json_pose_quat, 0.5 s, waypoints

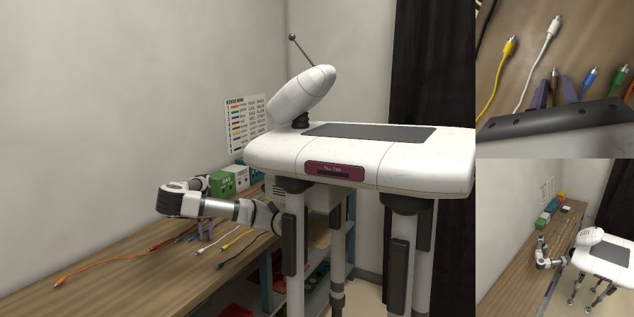R 608 -4 15, -28 32 -91, 76 65 0, 27. Base. Camera -291 876 668, 60 -75 -26, -79 -61 -7
{"arm": {"position": [0.608, -0.004, 0.015], "rotation": [0.197, -0.411, -0.886, -0.089], "gripper": 0.027}, "base": [0.000, 0.000, 0.000]}

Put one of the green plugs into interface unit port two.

{"arm": {"position": [0.611, 0.007, 0.087], "rotation": [0.209, -0.276, -0.936, -0.062], "gripper": 0.026}}
